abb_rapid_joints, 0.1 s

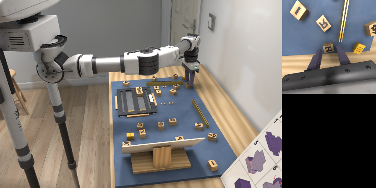R joints -6 91 -93 61 -88 88 -139, 768 388 47, 0 0 -100, -44 90 0, 43. Torso joints 658. Base. Camera 744 -839 677, -16 85 -50, 98 18 -3
MoveAbsJ [-5.7,91.1,-93.1,61.4,-87.7,87.8,-139.1], vmax, fine, tool0;
g_MoveTo 42.9;
Set_torso [658.0];
Set_base [0.0,0.0,0.0];

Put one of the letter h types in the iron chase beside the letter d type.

MoveAbsJ [-5.8,90.3,-93.5,61.2,-88.1,87.2,-139.2], vmax, fine, tool0;
Set_base [-0.1,-0.1,0.0];
